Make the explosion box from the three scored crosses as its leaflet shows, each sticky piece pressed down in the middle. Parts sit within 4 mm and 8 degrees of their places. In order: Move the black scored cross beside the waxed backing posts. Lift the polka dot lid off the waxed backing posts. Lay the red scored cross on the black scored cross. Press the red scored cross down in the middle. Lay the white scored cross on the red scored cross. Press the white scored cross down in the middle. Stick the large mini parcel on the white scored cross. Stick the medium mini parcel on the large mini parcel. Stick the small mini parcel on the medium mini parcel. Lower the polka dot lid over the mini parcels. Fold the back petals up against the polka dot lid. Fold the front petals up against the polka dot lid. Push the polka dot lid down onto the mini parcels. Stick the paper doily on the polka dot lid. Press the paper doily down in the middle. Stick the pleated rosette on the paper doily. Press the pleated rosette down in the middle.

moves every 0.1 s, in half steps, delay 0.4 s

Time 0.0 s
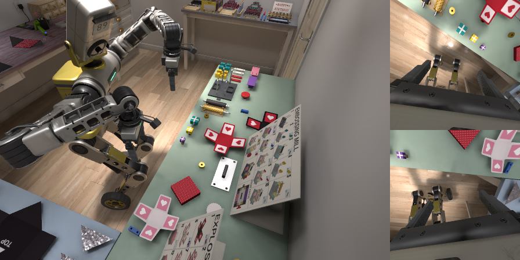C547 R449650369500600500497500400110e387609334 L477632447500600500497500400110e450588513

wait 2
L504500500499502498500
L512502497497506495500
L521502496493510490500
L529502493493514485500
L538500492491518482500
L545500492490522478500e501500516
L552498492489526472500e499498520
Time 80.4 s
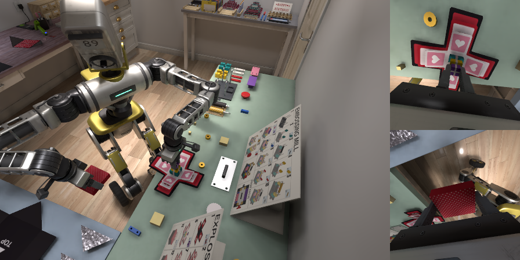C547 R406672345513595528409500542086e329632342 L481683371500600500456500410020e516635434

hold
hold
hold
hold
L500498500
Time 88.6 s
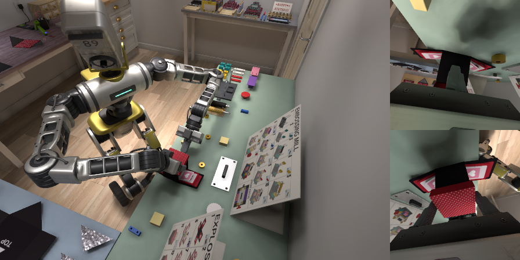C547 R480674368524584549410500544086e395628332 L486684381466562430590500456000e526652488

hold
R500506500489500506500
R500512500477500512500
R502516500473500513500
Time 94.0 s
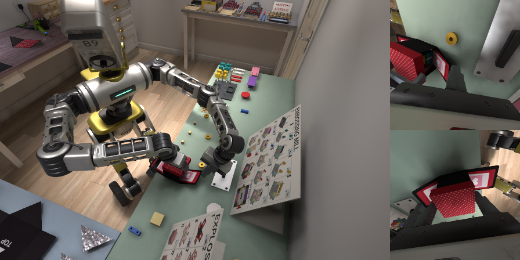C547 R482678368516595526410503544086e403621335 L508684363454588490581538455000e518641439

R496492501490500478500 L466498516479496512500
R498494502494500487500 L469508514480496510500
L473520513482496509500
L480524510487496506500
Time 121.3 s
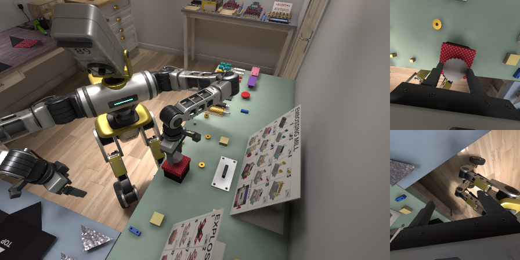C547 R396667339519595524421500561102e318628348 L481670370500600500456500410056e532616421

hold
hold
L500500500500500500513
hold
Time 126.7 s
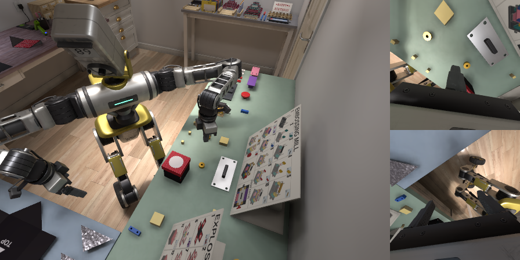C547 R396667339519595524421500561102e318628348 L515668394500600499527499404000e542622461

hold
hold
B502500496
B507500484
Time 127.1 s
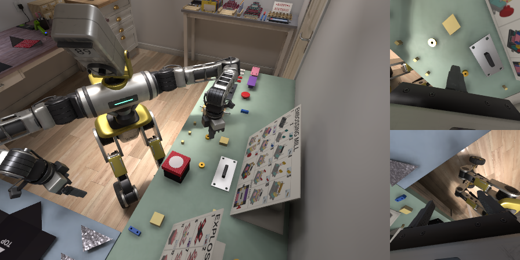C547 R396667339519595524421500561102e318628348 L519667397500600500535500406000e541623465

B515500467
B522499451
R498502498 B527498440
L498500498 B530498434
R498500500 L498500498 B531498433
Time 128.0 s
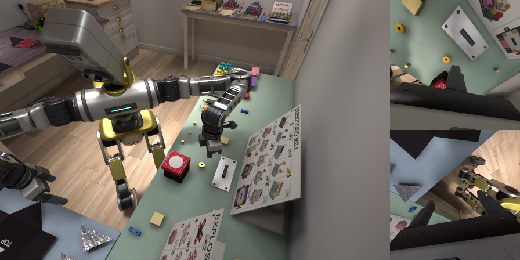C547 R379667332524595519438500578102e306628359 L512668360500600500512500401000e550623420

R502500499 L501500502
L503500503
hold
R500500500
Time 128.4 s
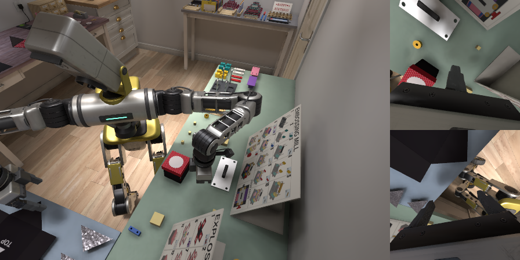C547 R370667330526595516448500585102e300628366 L505668341500600500500500400000e551623395

hold
hold
L518488491500492506540
L537476479500484511540
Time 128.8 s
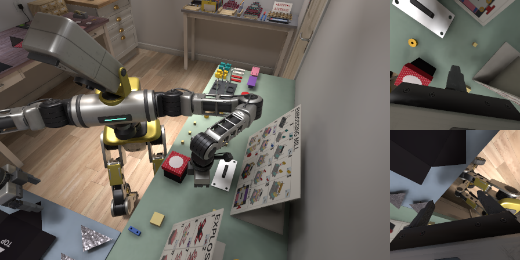C547 R370667330526595516448500586102e301628366 L505668341500600500499500400000e551623396

L551468466498478516540
L556464458497474519518
L560462450497472519500
L559464444497472519500
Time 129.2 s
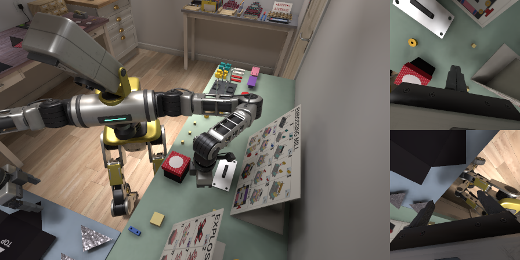C547 R370667330526595516448500585102e301628366 L509665338496600500505500400030e551623397

L558472435496472517500
L556480430494470513500
L554488426496468510500
L553496422495468509500e485488457
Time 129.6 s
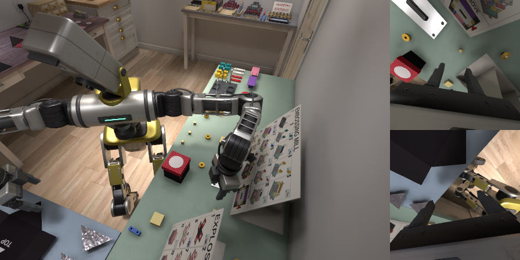C547 R370667330526595516448500585102e301628366 L521657328482598495525500403048e551623397

L549508420495468504500e481488447
L545520419498466501500e476492447
L533540422501464497500
L521554429502464495500
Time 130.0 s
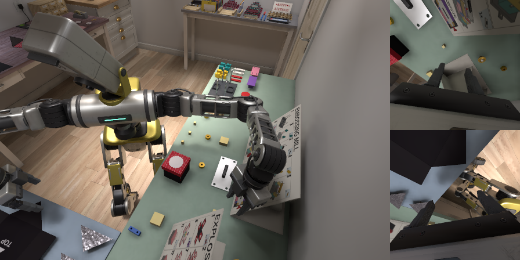C547 R370667330526595516448500586102e301628366 L533654312475596488546501411048e548621389

L502568441505466491500
L487576451507470491500
L478576461509474490500
L477568470507478491500
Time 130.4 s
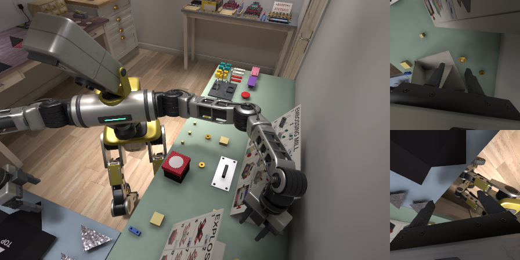C547 R370667329526595516448500586102e301628366 L541661296479596482567501426048e543621377

L482556482504486494500
L489542489
L495526493502498499500
L497514497
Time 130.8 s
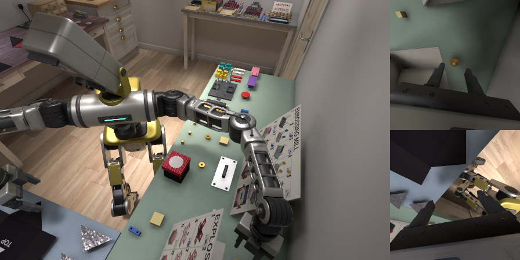C547 R370667329526595516448500586102e301628366 L537677288489598485581500441048e538625368

hold
L500502500
hold
hold
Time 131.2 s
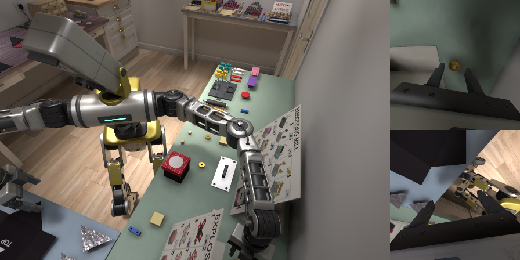C547 R370667329526595516448500585102e301628366 L535683286490599486582500443048e537627366

hold
L494512491
L491522484
L492530486
L495528493
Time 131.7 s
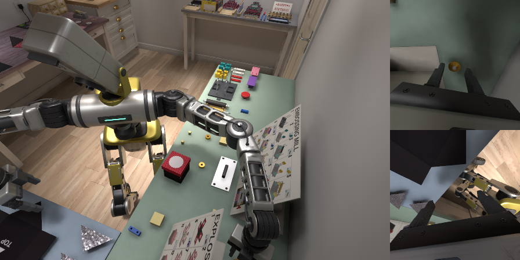C547 R370667330526595516448500585102e301628366 L535684286490599486582500443048e537628366

L499516498
L500506500
hold
hold
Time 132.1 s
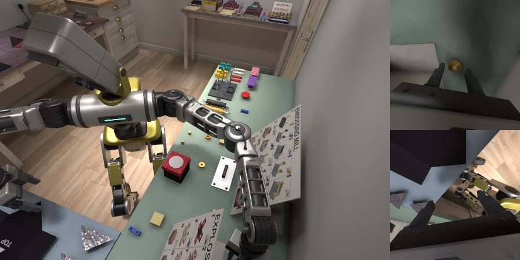C547 R370667329526595516448500585102e301628366 L534689284490599486582500443048e535630363

L500500500500500500483
hold
hold
hold
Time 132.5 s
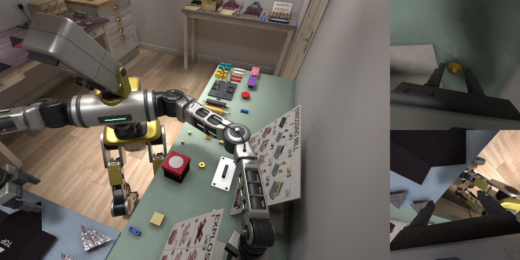C547 R370667330526595516448500585102e301628366 L534690283490599486582500443048e535630363

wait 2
L503476501
L506452504497502499500
L512432513496506502500
L520422522495512504500
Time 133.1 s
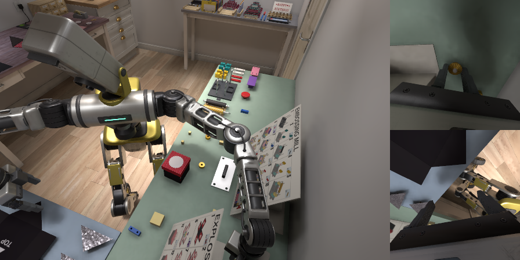C547 R370667330526595516448500585102e301628366 L534690283490599486582500443032e535630363

L525418531492520507500
L526420537490526508500
L515422548490530508500
L502428558494534507500
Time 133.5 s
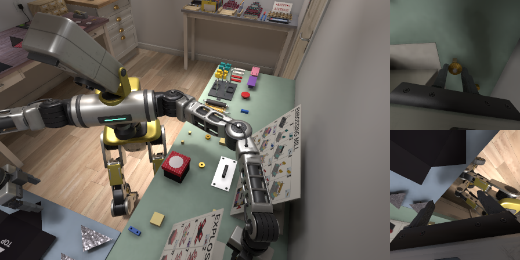C547 R370667329526595516448500585102e301628366 L536679285489598484580500441031e537626367

L485444569498536505500e525482557
L469460577499536503500
L456478583501534497500
L450490583504534494500
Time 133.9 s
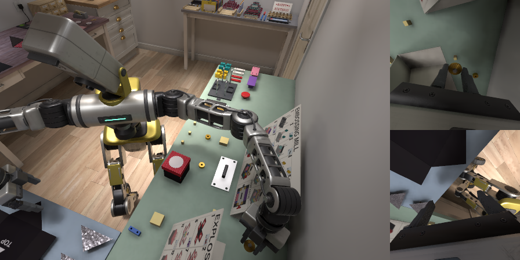C547 R370667329526595516448500585102e301628366 L540662294480596481567499426031e543622377

L446504580507532491500
L445514576506532489500
L441524572506530487500
L438532566507530484500
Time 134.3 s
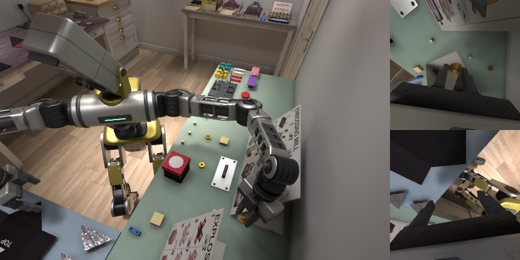C547 R370667330526595516448500585102e301628366 L533654311476596486545498411031e549621390

L433536559505532485500
L429534553504532488500
L431522537503532492500
L435512522503534497500e493486477
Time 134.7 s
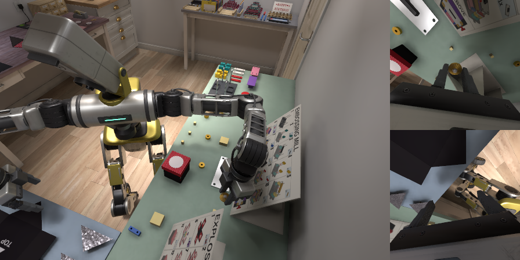C547 R370667330526595516448500585102e301628365 L521657327483598494524498403031e551623397

L444506512503534501500
L451500507502536504500
L452498504502538504500
L451498502502538504500
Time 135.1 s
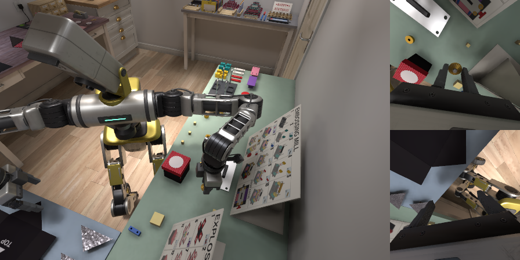C547 R370667329526595516448500585102e301628365 L504664337491600500496500400031e550623395

L450498503502536504500
L450498503502536504500
L450498505502538504500
L452498504502538504500
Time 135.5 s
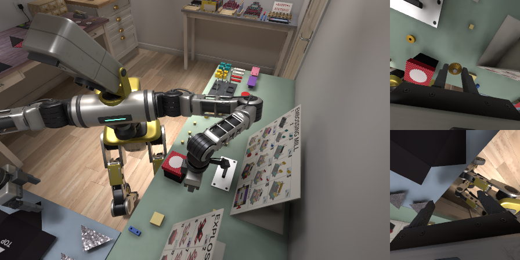C547 R370667330526595516448500585102e301628365 L495664338490599504472501404031e548621388

L451498502502536504500
L451498502502536504500
L451498502502536504500e473486461
L454498504502534504500
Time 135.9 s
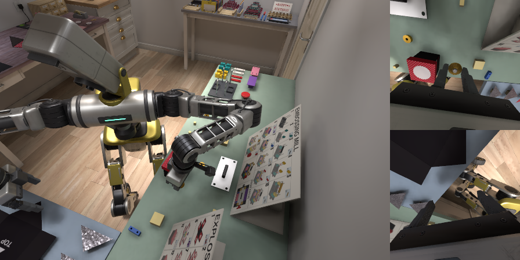C547 R370667329526595516448500585102e301628365 L484663339489599508447501415031e544619380

L467498503501526502500
L479500502501516502500
L487500501501508502500
L494500500500504500500
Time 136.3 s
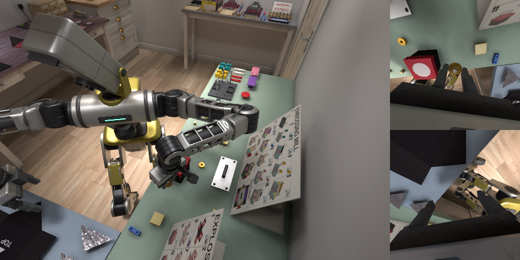C547 R370667329526595516448500585102e301628365 L474663340489599512426500433031e539617372

hold
L500500500500502500500
hold
hold
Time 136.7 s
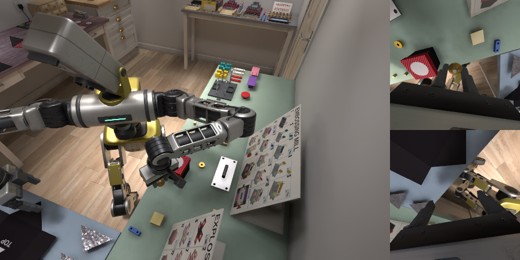C547 R370667330526595516448500585102e301628366 L469663340490599513419499442031e537616369

hold
B499500501
B499500503
B498500505
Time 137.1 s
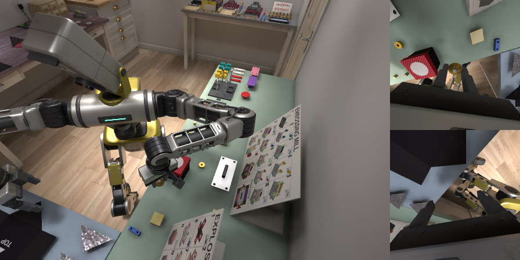C547 R370667330526595516448500585102e301628366 L469663340490599514418500443031e537616369

B496500508
B495500510
B494500512
B494500514
B493500516
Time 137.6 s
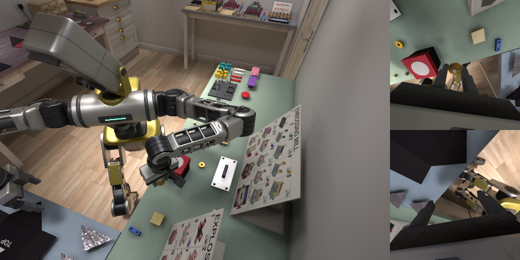C547 R371667330526595517447500585102e301628365 L470663342490599513419500441031e537617371

B492500517
B492500517
B492500517
B492500516
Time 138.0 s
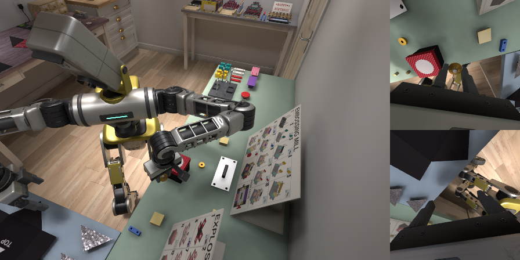C547 R374667330525595518443500582102e303628362 L473663346489599513422500438031e539616379

B493500515
B494500514
B495499512
B495499510
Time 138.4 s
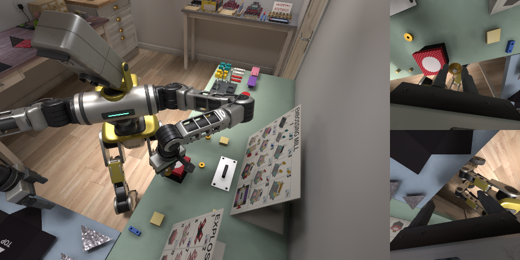C547 R378667331525595519439500580102e305628360 L476663353489599512425500434031e540617388

B496500508
B498501505
hold
B499500502
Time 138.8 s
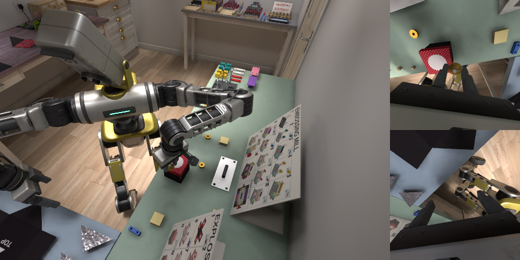C547 R380667332524595520436500577102e307628358 L477663357488599512427500431031e540616395

B498499505
B496500508
B494500511
B493500514
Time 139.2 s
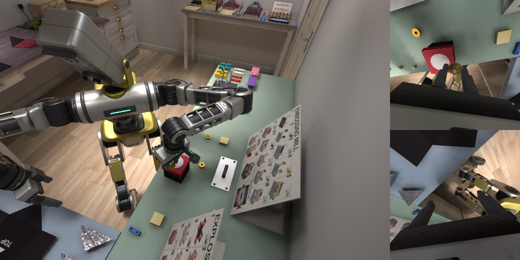C547 R381667332524595520436500577102e307628357 L478663358488599512428500431031e540616397

B493500516
B493500516
B493500515
B494500514
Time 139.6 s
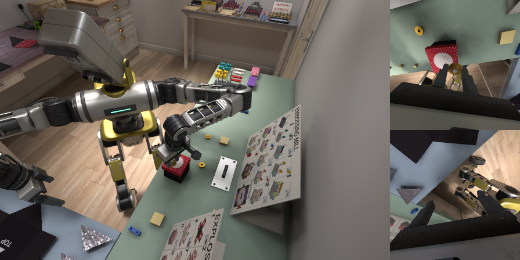C547 R384667333523595521433500574102e309628356 L479663362488599511430500428031e540616403

B495500511
B496500508
B498500505
hold
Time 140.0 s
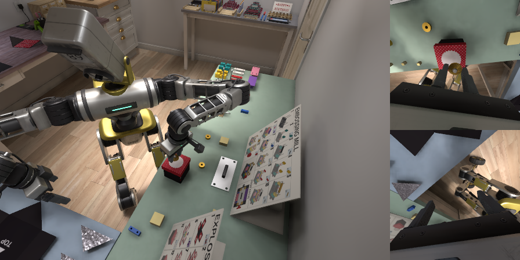C547 R387667335522595522430500571102e311628354 L481663368487599511434500425031e540616411

hold
hold
hold
L497514496
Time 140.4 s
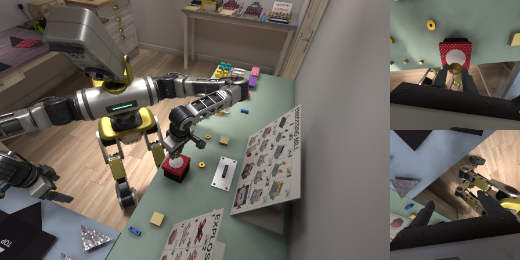C547 R388667335522595522429500570102e312628353 L482663370487599511435500424031e540616414

L495526495
L497520496
hold
hold
L498518502502500500500
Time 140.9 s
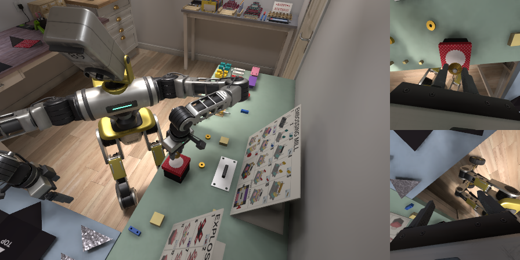C547 R388667335522595522429500570102e312628353 L482664369487599511435500424031e540618413

L497536506
L497538506
L498528502500500502500
L500514500
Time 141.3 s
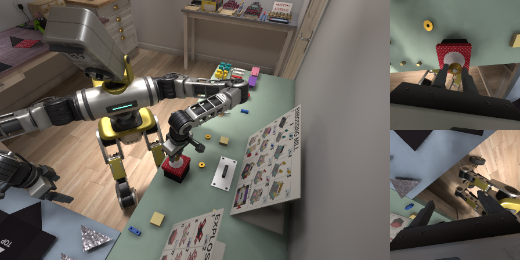C547 R388667335522595522429500570102e312628353 L481666369487599511435500424031e540619413

hold
L500500500
hold
L500500500500500500513
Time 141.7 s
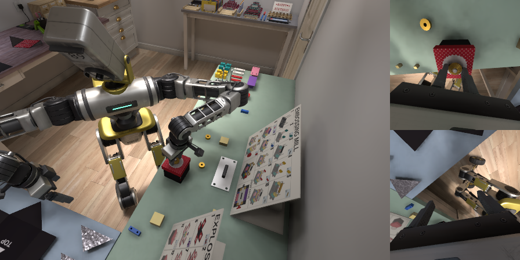C547 R388667335522595522429500570102e312628353 L481674370486598512435500424031e541622413

hold
hold
hold
hold
hold
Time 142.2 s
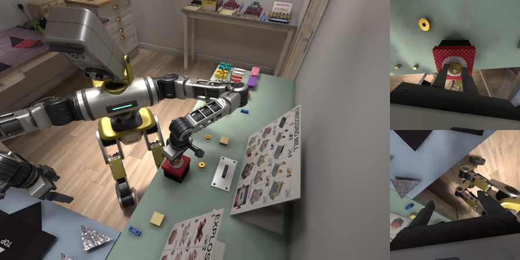C547 R388667335522595522429500570102e312628353 L481674370486598512435500424044e541622413

L500498500
L500482498500502498500
L500464498
L500458500
L500460500
L500472500
L500484500
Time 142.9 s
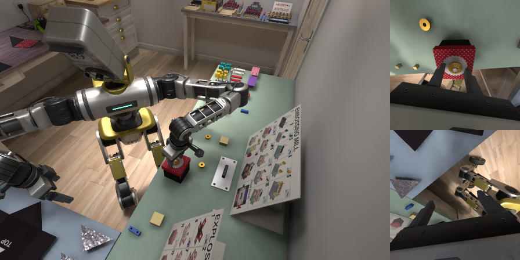C547 R388667335522595522429500570102e312628353 L481671370487598512434500425044e541620413

hold
L500498500
hold
hold
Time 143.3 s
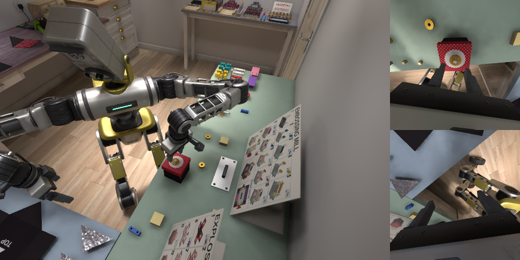C547 R388667335522595522429500570102e312628353 L481664370487598512434501425044e540618413

hold
L500500500500500500460
L500500500500500500460
L500500500500500500460
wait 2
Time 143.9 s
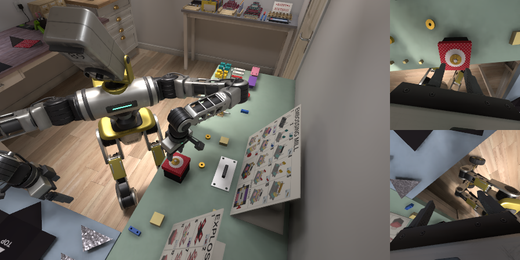C547 R388667335522595522429500570102e312628353 L481663370487598512434501425040e540617413

hold
L500500500495500497500e499488504
L500502498491500491500e498486502
L500504500486500486500
L500506500486500484500
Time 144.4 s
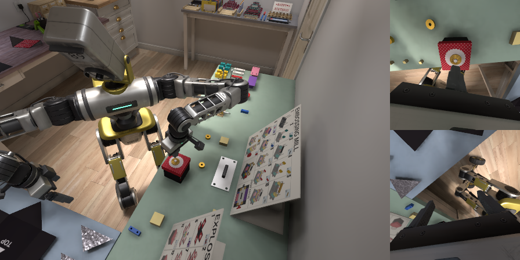C547 R388667335522595522429500570102e312628353 L481663370487598512434501425000e540617413

L500514500488500486500
L498526500493500491500
L500532500
L502528500
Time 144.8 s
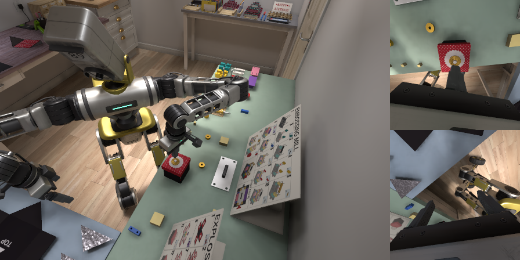C547 R388667335522595522429500570102e312628353 L481664370496600503434500425000e539615413

L502522500
L502518500
L502514502
hold
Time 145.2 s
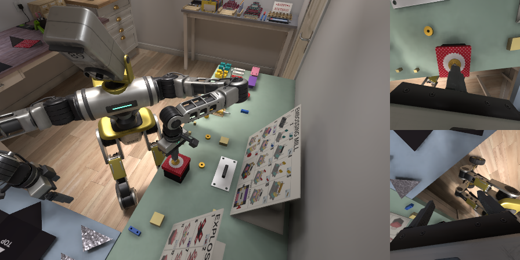C547 R388667335522595522429500570102e312628353 L481670370500600500434500425000e539617412

hold
hold
L500492502
L500476502
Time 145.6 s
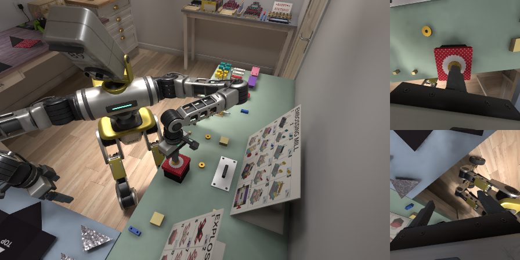C547 R388667335522595522429500570102e312628353 L481672369500600499434500425000e540618412

L500468500
L500470500
L500482500
hold
hold
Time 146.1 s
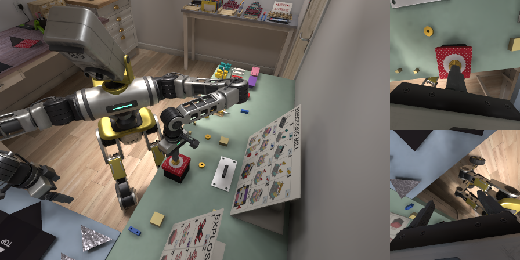C547 R388667335522595522429500570102e312628353 L481668370500600500434500425000e540616412

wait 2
L505474505500500500540e500482512
L512446514500500500540
L525434533498500500540
L537442551500500502530
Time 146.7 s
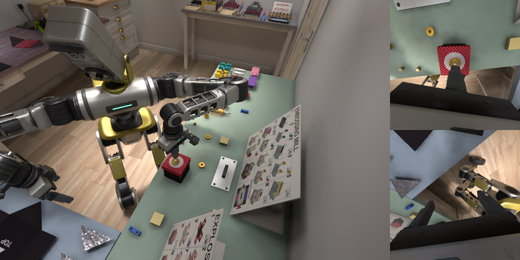C547 R388667335522595522429500570102e312628353 L481666370500600500434500425000e539615412

L537454551
L530466540
L515482522
hold
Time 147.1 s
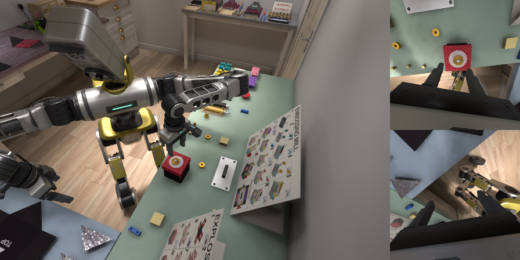C547 R388667335522595522429500570102e312628353 L485655375500600499434499425068e542611422

hold
hold
hold
hold
